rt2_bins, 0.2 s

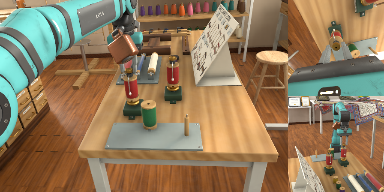R 859 31 178, 0 0 -100, 22 -98 0, 34. Camera 163 -327 512, 79 35 -50, 36 -93 -8

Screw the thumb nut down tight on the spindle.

0 128 128 128 128 128 188 177
